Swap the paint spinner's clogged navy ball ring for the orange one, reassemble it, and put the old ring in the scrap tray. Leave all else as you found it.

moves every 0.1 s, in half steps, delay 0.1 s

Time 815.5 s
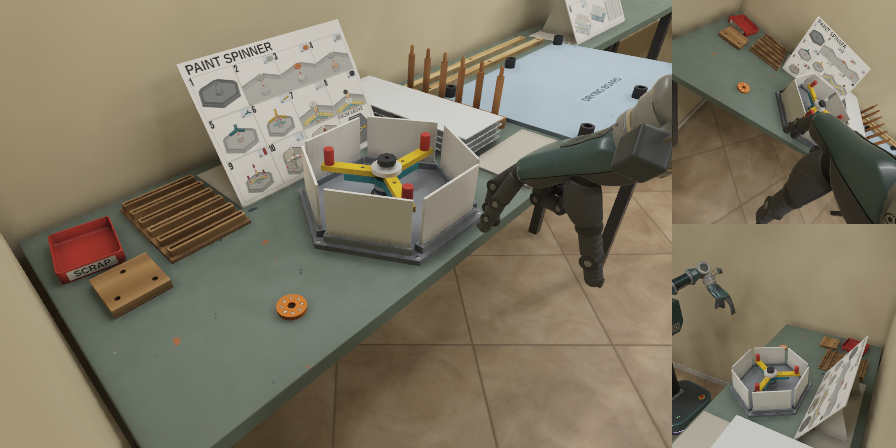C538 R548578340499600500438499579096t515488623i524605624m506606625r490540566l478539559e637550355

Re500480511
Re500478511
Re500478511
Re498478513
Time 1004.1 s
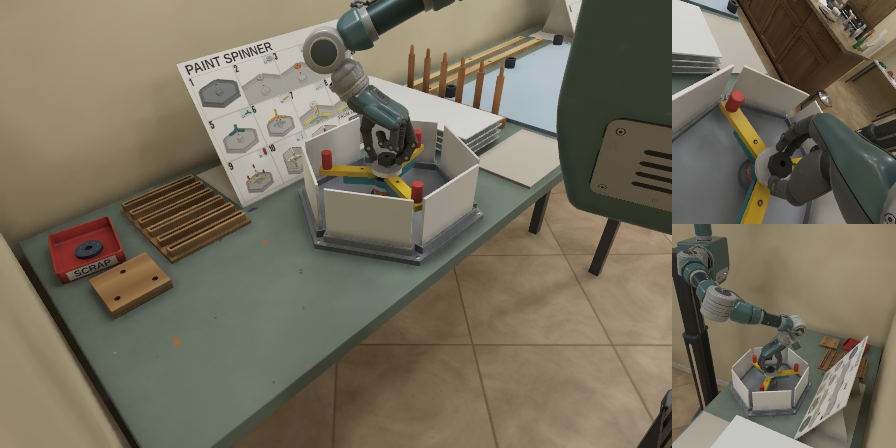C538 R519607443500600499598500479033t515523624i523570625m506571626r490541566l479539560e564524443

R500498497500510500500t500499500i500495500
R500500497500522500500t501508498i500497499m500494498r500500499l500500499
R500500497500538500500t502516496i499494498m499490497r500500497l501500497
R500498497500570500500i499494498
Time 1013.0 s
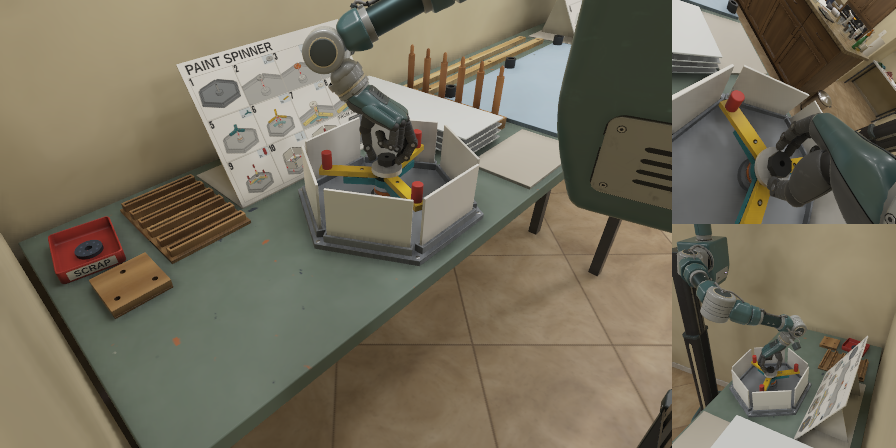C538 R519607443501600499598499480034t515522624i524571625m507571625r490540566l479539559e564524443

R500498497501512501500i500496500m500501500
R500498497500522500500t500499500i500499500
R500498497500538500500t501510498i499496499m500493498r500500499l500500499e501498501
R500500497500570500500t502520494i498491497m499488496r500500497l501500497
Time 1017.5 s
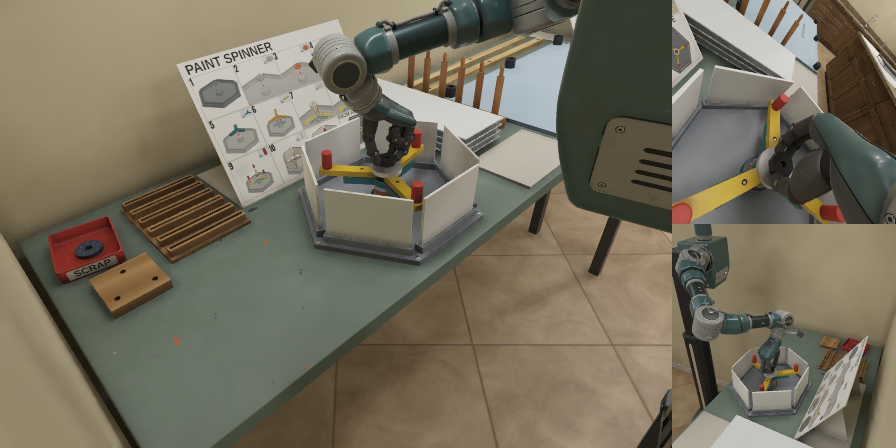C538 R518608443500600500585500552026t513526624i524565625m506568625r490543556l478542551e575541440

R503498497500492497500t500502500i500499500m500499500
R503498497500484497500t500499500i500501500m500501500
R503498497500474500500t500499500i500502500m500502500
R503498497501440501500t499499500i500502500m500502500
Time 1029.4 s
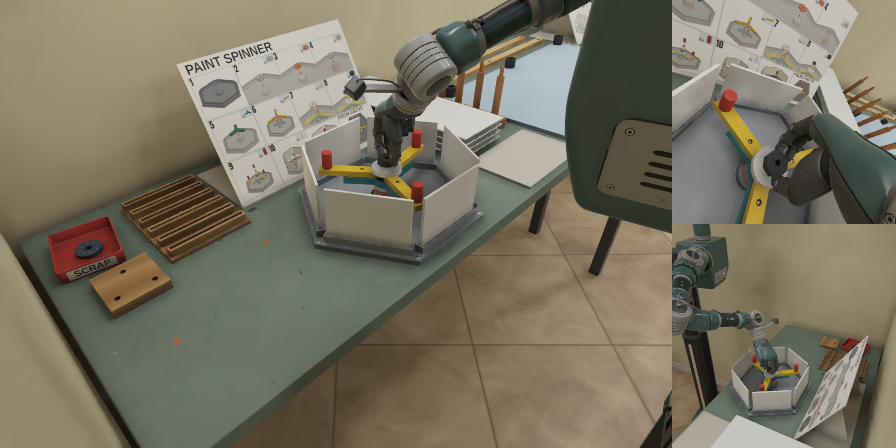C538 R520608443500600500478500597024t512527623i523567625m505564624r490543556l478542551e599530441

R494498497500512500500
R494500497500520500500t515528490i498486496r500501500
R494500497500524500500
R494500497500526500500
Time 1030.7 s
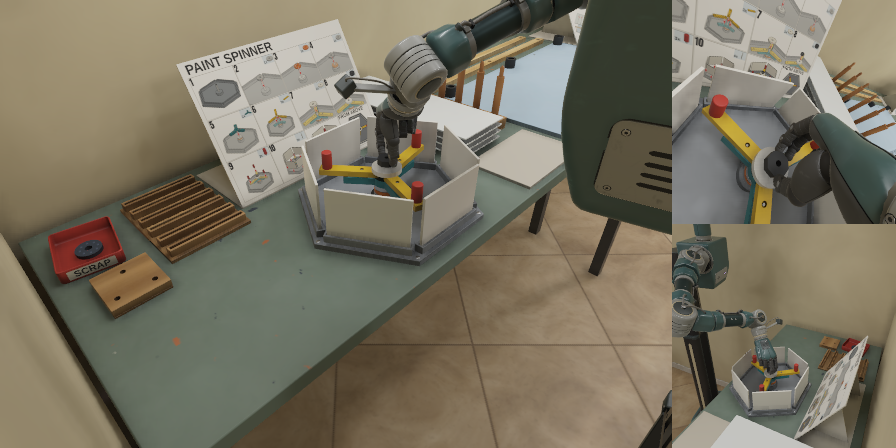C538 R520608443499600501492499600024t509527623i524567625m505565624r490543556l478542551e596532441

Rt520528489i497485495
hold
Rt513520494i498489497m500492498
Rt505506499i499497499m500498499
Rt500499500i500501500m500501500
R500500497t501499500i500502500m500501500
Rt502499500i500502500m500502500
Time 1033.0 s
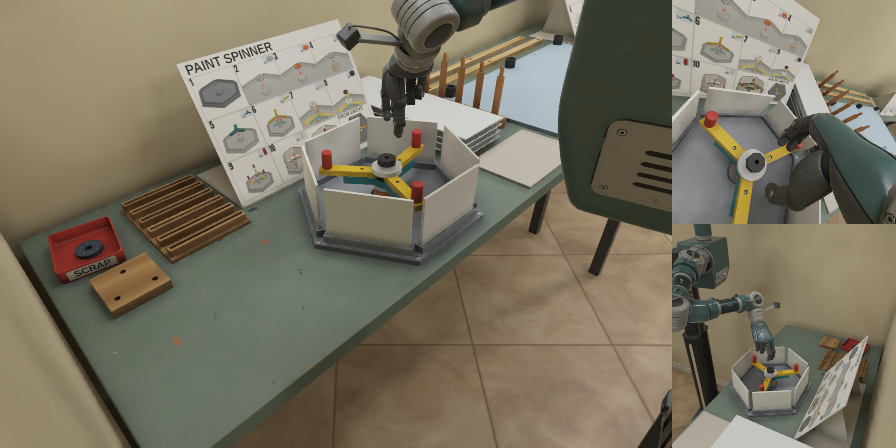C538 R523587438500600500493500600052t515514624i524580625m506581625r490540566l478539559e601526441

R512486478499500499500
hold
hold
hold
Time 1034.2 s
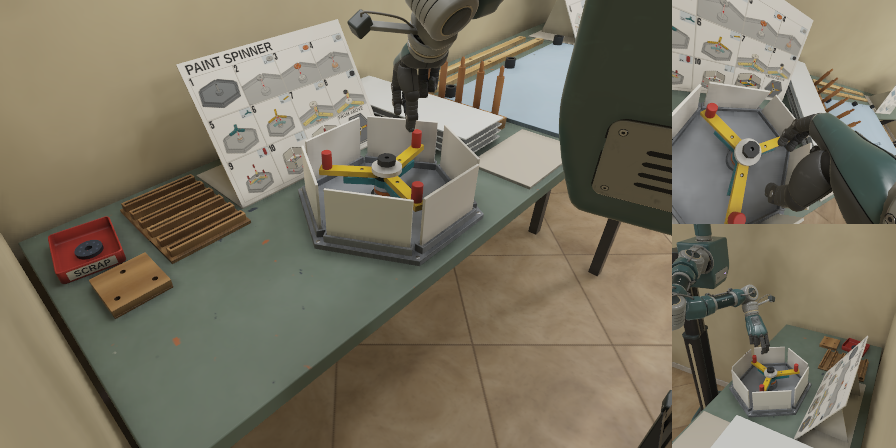C538 R526584433500600500493500600052t515514624i524580625m506581625r490540566l478539559e602525441

done
